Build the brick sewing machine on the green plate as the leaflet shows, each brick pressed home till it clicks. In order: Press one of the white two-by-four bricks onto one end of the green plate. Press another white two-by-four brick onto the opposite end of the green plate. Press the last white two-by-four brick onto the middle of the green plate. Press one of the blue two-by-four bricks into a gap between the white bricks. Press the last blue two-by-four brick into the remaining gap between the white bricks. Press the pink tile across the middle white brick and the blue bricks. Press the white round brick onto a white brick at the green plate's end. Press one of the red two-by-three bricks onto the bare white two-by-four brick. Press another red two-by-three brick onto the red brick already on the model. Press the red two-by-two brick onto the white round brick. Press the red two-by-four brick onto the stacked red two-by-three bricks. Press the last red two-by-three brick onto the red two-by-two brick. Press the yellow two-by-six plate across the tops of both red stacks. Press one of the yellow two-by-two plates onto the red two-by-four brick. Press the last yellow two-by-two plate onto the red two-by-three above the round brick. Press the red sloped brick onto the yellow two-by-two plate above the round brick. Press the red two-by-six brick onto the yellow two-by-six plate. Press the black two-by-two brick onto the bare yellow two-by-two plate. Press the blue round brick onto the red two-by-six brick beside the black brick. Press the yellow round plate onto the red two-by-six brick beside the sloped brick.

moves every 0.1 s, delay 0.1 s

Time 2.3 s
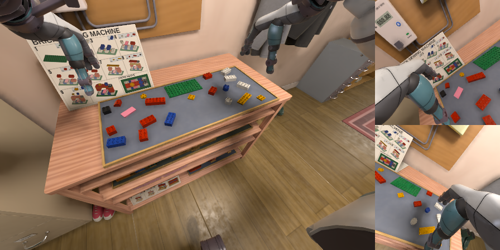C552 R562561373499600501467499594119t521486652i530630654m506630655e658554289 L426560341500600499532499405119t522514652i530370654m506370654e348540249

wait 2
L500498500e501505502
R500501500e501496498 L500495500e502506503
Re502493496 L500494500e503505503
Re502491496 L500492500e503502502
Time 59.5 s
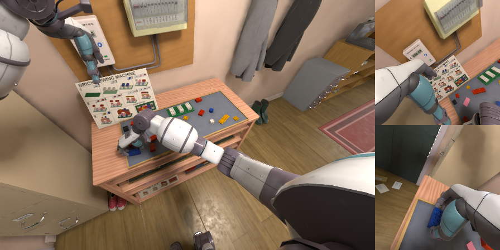C552 R423677341500600500403500477057t522520653i534597654m509597654e549643307 L418567364500600499532499405119t522514652i530370654m506370654e355570270

R504482505500502500500t503537491m499481495
R510476515500506500500
R518479528500513500500i498481497
R525487537499518500500
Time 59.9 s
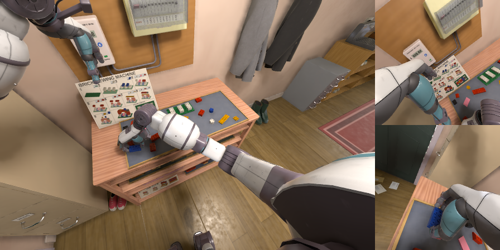C551 R427669348500600500401500487057t522520653i534597654m509597654e552641309 L418567364500600499532499405119t522514652i530370654m506370654e356570270

R528492541500519500500
R528495541500519500500
R528496541500520499500
R527496541500520499500
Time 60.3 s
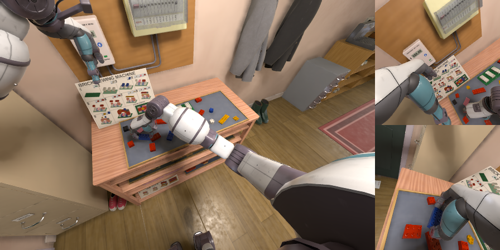C552 R439666365500600499401500516057t522520653i534597654m509597654e559640310 L418567364500600499532499405119t522514652i530370654m506370654e355570270

R527496542501519500500
R527497541501519500500
R527497541501520500500
R527497541501520500500
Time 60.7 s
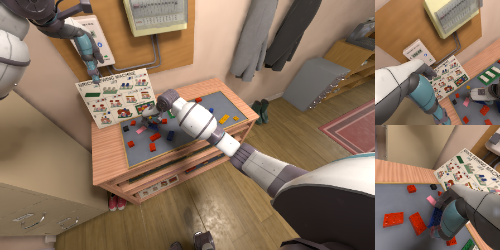C552 R451665383500600499410500544057t522520653i534597654m509597654e564640310 L418567364500600499532499405119t522514652i530370654m506370654e355570270

R527497541501519499500
R527496541500519499500
R527496542500520500500
R527497541501520500500
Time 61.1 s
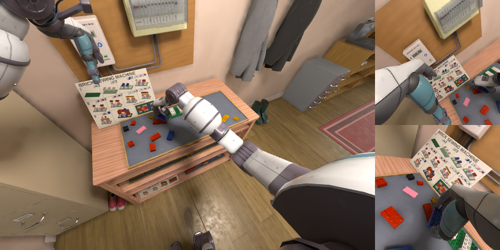C552 R463663401499600498427501568057t522520653i534597654m509597654e565638312 L418567364500600499532499405119t522514652i530370654m506370654e355570270

R527498541501520499500
R526499541501520499500
R526502541501519499500
R523509535501516499500
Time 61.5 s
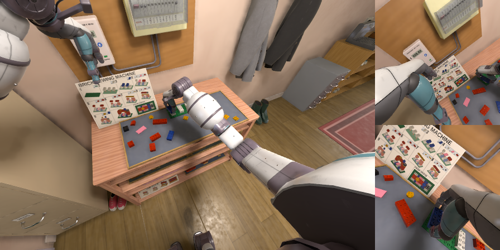C551 R474663418499600499450501586057t522520653i534597654m509597654e563636315 L418567364500600499532499405119t522514652i530370654m506370654e355570270

R515515524501511499500
R508516513501506500500
hold
R500502500
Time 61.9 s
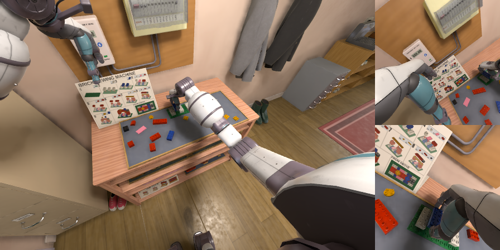C552 R479668425499600499459501591057t522520653i534597654m509597654e562636315 L418567364500600499532499405119t522514652i530370654m506370654e355570270

hold
hold
hold
hold
R500499500
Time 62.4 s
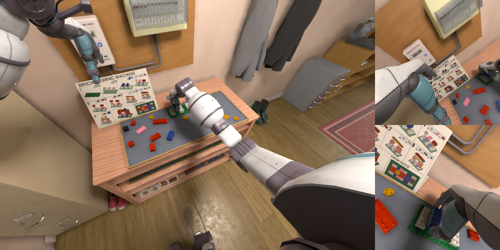C552 R479668425499600500459500591057t522520653i534597654m509597654e562636315 L418567364500600499532499405119t522514652i530370654m506370654e355570270

hold
R500499501
hold
hold
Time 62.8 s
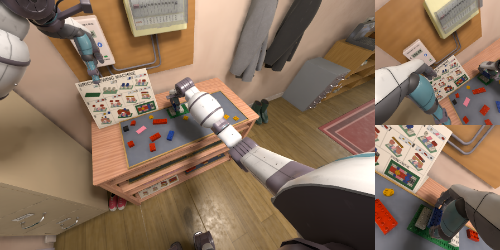C552 R479668425499600500459500591057t522520653i534597654m509597654e562636315 L418567364500600499532499405119t522514652i530370654m506370654e355570270

R501503499
R502506499500499500500
R502507500
R501506500
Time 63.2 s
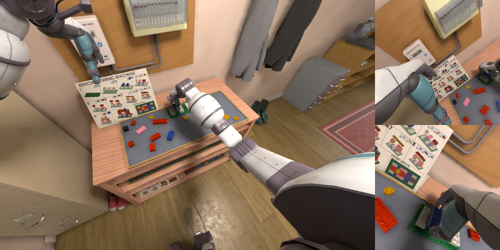C552 R480670425500600500458500591057t522520653i534597654m509597654e562637314 L418567364500600499532499405119t522514652i530370654m506370654e355570270

R500505500
R500505500
hold
hold
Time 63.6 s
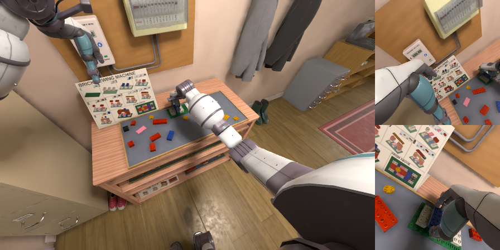C552 R480672425500600500458500591057t522520653i534597654m509597654e562637314 L418567364500600499532499405119t522514652i530370654m506370654e355570270

hold
R500503500
R500506500
R500507500
R500506500
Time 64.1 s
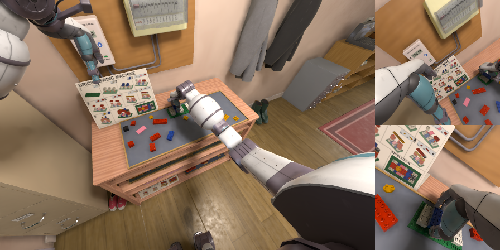C552 R480673425499600500458500591057t522520653i534597654m509597654e562637313 L418567364500600499532499405119t522514652i530370654m506370654e355570270

R500504499
R500503499
R500502500
R500502501
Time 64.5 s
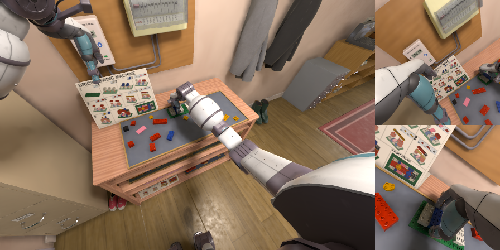C552 R480675425499600500458500591057t522520653i534597654m509597654e562638313 L418567364500600499532499405119t522514652i530370654m506370654e355570270

R499503501
R499504500
R500509500
R500515500
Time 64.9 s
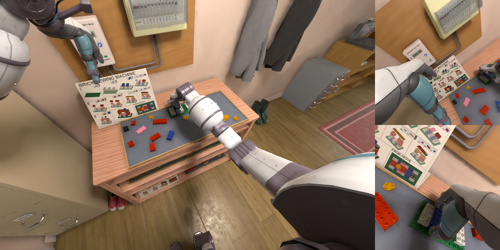C551 R479675425499600500458500591057t522519653i534596654m509597654e562638313 L418567364500600499532499405119t522514652i530370654m506370654e355570270

R500520500
R500522500
R500521500499500499500
hold
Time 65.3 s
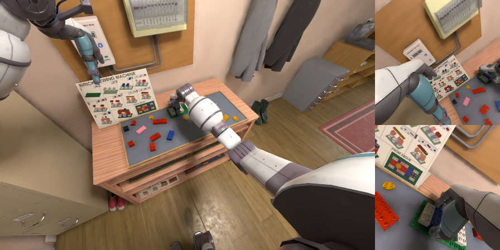C551 R479677427499600500459499591057t521519653i533596654m509596653e561638314 L418567365500600499532499405119t522514652i530370654m506370654e355570271

hold
hold
R501510500t502529495i499487498m500487498
R501502499t501510499i500495500m500496500
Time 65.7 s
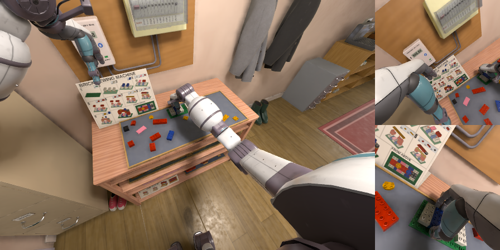C551 R479676426499600500459500591057t521519653i533596654m509596653e561638314 L418567365500600499532499405119t522514652i530370654m506370654e355570271

R500500500t500499500i500499500m500499500
Ri499500500m500500499
R500500499t499500500i500501500m500501500
R500497499t500501500i500501500m500501500
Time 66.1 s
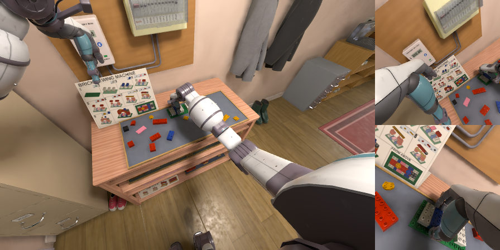C552 R480676425500600500458500591061t521516653i533597654m509597653e562638313 L418566364500600499532499405119t522514652i530370654m506370654e355569270

R500489498t500498500i500503500m500503500
R500480494500501500500t500494500i500507500m500507500
R498479479500507500500t500493500i500508500m500509501
R495483463500512500500t500496500i500505500m500505501
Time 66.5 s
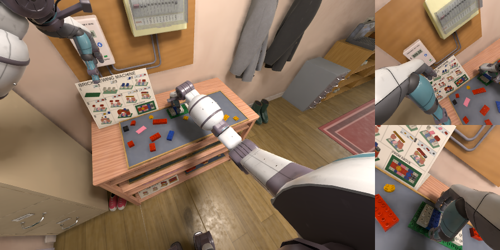C552 R479669421500600500462500593073t521511653i533604654m509605654e562639311 L418566364500600499532499405119t522514652i530370654m506370654e355569270

R494489453499515500500
R494492451499517500500m500499500
R494496450499518499500t501501500
R493498450499518499500
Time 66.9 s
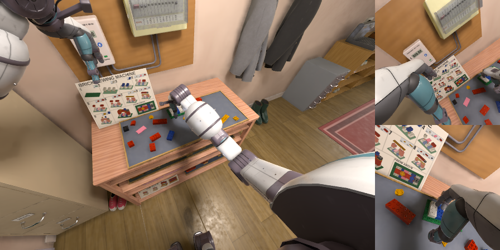C551 R477665401499600500485500599075t521510653i533606654m509606654e560648299 L418566364500600499532499405119t522514652i530370654m506370654e355570270

R493498450499517499500e490515472
R493499449499517499500e500508482
R494502450499517499500e499508483
R495507454499516499500e492511477
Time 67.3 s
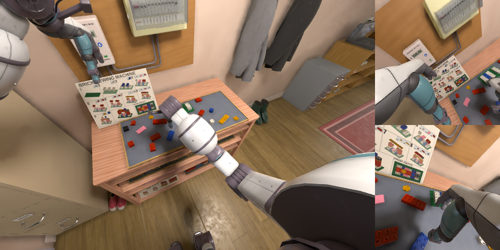C551 R474664383499600501508499600075t522510653i533606654m509606654e558653289 L418567364500600499532499405119t522514652i530370654m506370654e355570270

R495514466499511499500e491511477
R496515481500506499500e495506485
R499512492499503499500
R500505498
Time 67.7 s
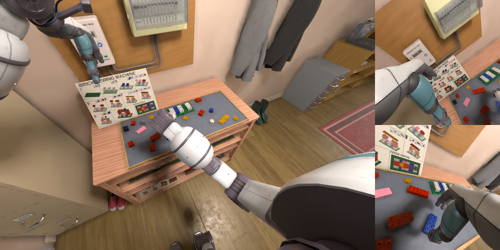C551 R473669370500600501522499598075t522510653i533606654m509606654e556656282 L418567364500600499532499405119t522514652i530370654m506370654e356570270

hold
hold
hold
hold
R501507500
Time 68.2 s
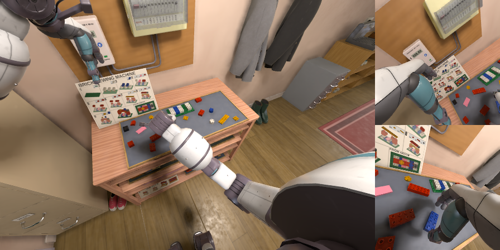C551 R473669370500600500522500597075t522510653i533606654m509606654e556656282 L418567364500600499532499405119t522514652i530370654m506370654e355570270

R501513501
R501517500e510499503
R500515500t500503500i500498500m500498500e516495510
R500512500t500504500e512496508
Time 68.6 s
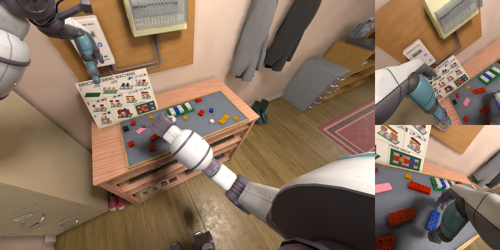C551 R473675370500600500522500597074t522511653i533605654m509605654e559655283 L418567364500600499532499405119t522514652i530370654m506370654e355570270

R500507500500500501500t500511500i500495500m500495499
Rt500502500i500499500m500499500
Rt500498500
R500500500
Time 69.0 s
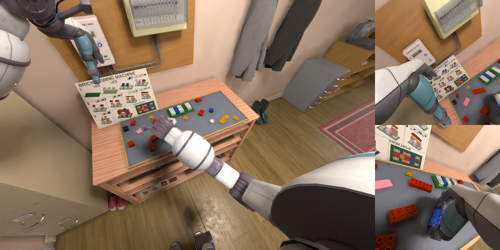C551 R473677370499600500522500597066t522516653i533603654m509603654e561655283 L418567364500600499532499405119t522514652i530370654m506370654e355570270

Rt500503500i500496500m500496500
Ri500495500m500495500
Rt500505500i500495500m500495500
Rt500499500i500495500m500495500
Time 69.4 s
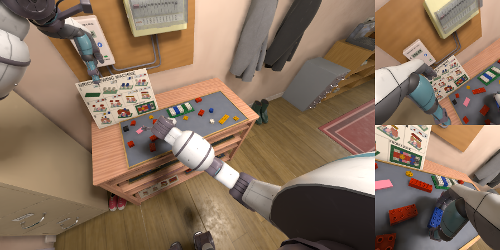C552 R473677370499600500522500597062t522517653i533599654m509599654e561655283 L418567364500600499532499405119t522514652i530370654m506370654e355570270

Rt500506500i500497500m500497500
Rt501521497i500492499m500492498
Rt502536493i499486498m500487496
Rt503537492i499484498m500484496
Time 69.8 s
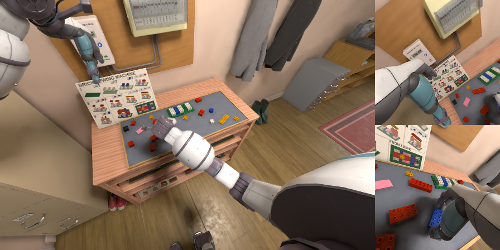C552 R473677370499600500522500597058t522519653i534597654m509598654e561655283 L418567364500600499532499405119t522514652i530370654m506370654e355570270

R501494503t503537491i498481497m499481495
R503484508500498500500t503537491
R507478521500494500500
R512480537500489500500
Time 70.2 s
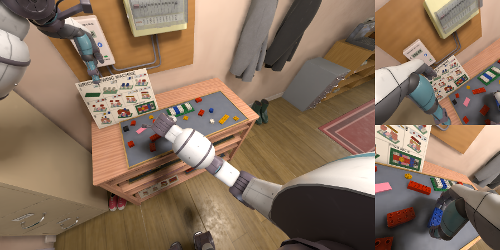C551 R474672374500600500518500598057t521520653i533597655m509597654e562654287 L418567364500600499532499405119t522514652i530370654m506370654e355570270

R516485548500485500500e521482533
R518489552500484500500e523479534
R519491553500484500500
R518492553500483501500
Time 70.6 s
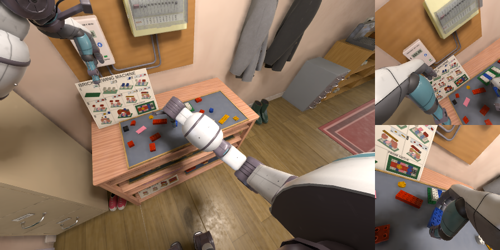C552 R481666395501600500496500600057t521520653i533597655m508597654e570645301 L418567364500600499532499405119t522514652i530370654m506370654e355570270

R518493553500483501500
R518493553500484501500
R518495554500484501500
R518498554501483501500
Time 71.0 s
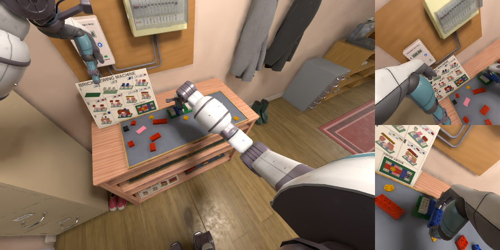C552 R489664418501600498472502596057t521520653i533597655m508597654e575635314 L418567364500600499532499405119t522514652i530370654m506370654e355570270

R516505545501486500500
R510514529501492501500
R505516515501496501500
hold
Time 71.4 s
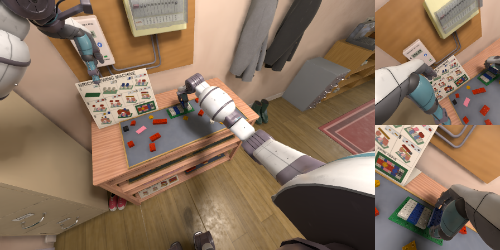C552 R494668432500600499458501591057t521520653i533597655m508597654e575629320 L418567364500600499532499405119t522514652i530370654m506370654e355570270

hold
hold
hold
R500501500
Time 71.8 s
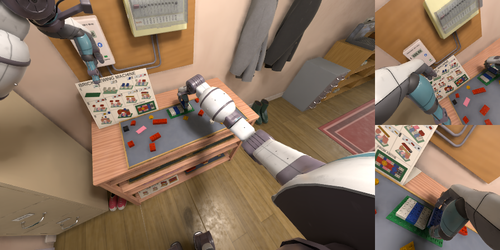C552 R494668432500600500458500591057t521520653i533597655m508597654e575629320 L418567364500600499532499405119t522514652i530370654m506370654e355570270

R500501500
R500502499499499501500
R501504498498499501500
R501505498498499501500
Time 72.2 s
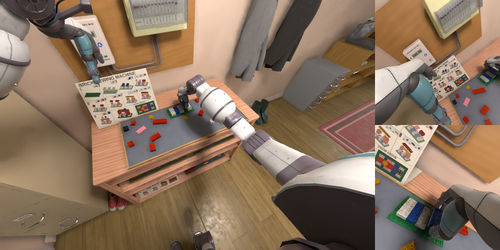C552 R494669432499600498457501590057t521520653i533597655m508597654e576629320 L418567364500600499532499405119t522514652i530370654m506370654e355570270

R500506499
R500505500
R500504500
R500502500
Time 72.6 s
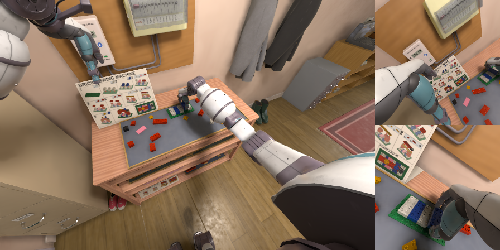C552 R494671431499600497457502590057t521520653i533597655m508597654e576630319 L418567364500600499532499405119t522514652i530370654m506370654e355570270

hold
hold
R500503500
R500506500
R500507500
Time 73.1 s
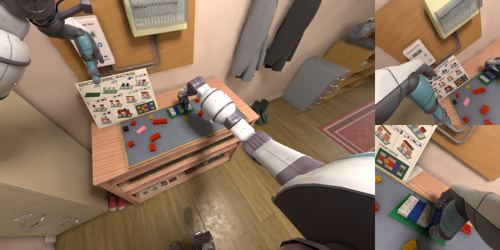C552 R494673431499600497457502590057t521520653i533597655m508597654e575630319 L418567364500600499532499405119t522514652i530370654m506370654e355570270

R500505500
R500504500
R500504499
R500503500
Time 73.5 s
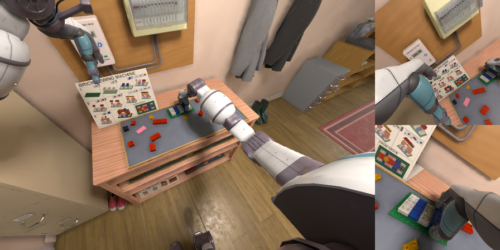C552 R494674431499600497457502590057t521520653i533597655m508597654e575631318 L418567364500600499532499405119t522514652i530370654m506370654e355570270

R500502501
R500503500
R499505500
R499510500
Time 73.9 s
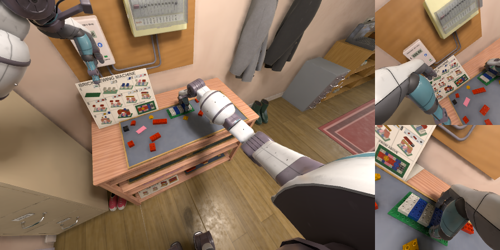C551 R494675432499600497457502590057t522520653i533597655m508597654e575631319 L418567364500600499532499405119t522514652i530370654m506370654e355570270

R500516500
R500521500
R500524500
R500523499
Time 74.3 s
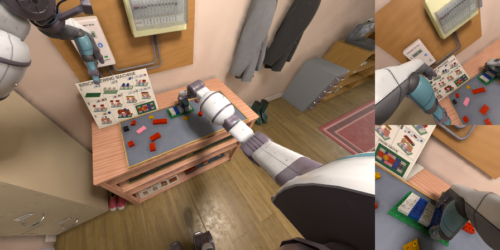C551 R493676433498600498457501590057t521519653i533596654m508596653e574631320 L418567365500600499532499405119t522514652i530370654m506370654e355570271

hold
hold
hold
R501511499t502529495i499487499m500488498
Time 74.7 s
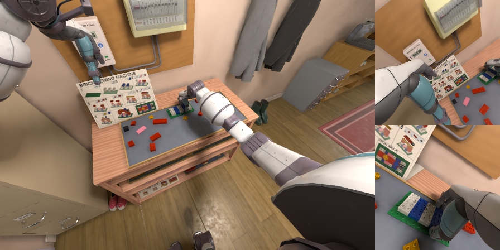C551 R493677433498600498457501590057t521518653i533596654m508596653e574631320 L418567365500600499532499405119t522514652i530370654m506370654e355570271

R501502499t501510499i500496500m500496500
R500501500t500499500i500499500m500499500
R500501500t500499500i500500499m500499500
R500500499i500501500m500501500
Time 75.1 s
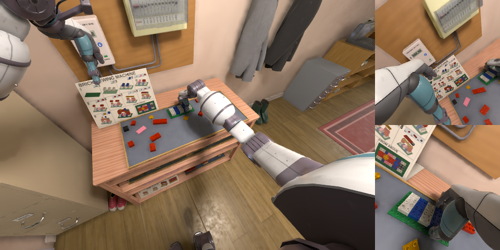C552 R494676431499600498457502590061t522516653i533597654m508597654e575631318 L418567364500600499532499405119t522514652i530370654m506370654e355570270

R500498499t499500500i500501500
R500492499t500498500i500503500m500503500
R500486500t500494500i500507500m500507500
R500483500t500495500i500506500
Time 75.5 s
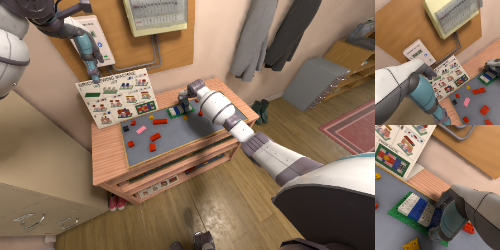C552 R494672431499600498457502590067t521514653i533601654m508601654e575630319 L418566364500600499532499405119t522514652i530370654m506370654e355569270

R500485500t500498500i500503500e504494505
R500490500m500500501
hold
hold
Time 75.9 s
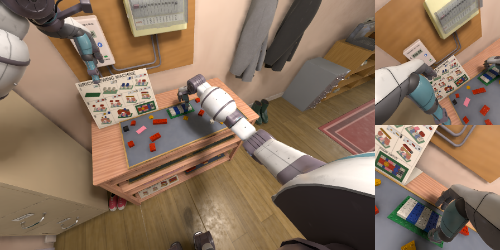C551 R494668431499600498457502590072t521511653i533604654m508604654e576629320 L418566364500600499532499405119t522514652i530370654m506370654e355570270

Rm501500500
hold
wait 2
R501502499
hold
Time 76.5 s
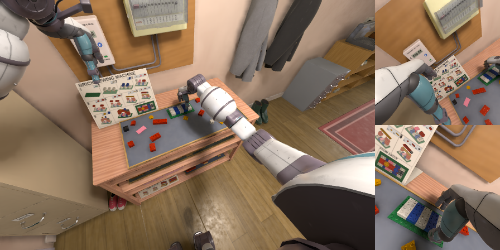C552 R494668431499600497457502590072t521511653i533604654m509604654e576629320 L418567364500600499532499405119t522514652i530370654m506370654e355570270

hold
hold
hold
Rt500498500i499504501m499494498
Rt500490501i496512502m498478487
